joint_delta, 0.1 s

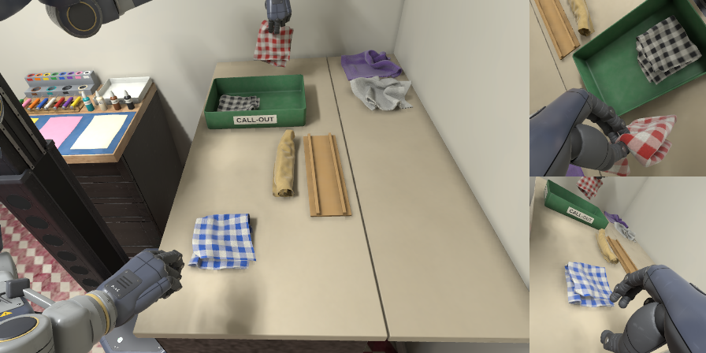R joints 87 36 -48 87 -91 106 111, 378 -359 123, 11 34 -93, 52 78 35, 38, tips 15 20 124, 24 73 126, 7 73 125, -10 40 66, -21 39 60. L joints 45 93 -77 27 85 -99 -99, 558 514 227, -6 52 -85, -12 84 52, 0, tips 14 -37 125, 23 -52 125, 6 -52 124, -10 -43 56, -22 -42 51. Torso joints 707. Base. Camera 602 -631 641, -8 71 -70, 100 4 -7

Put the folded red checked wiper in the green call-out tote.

R500500500500500500500501t500500500m500500500r500500500l500500500 L500500497501495501488499t503480493i498508497m499507496r500500500l500500500
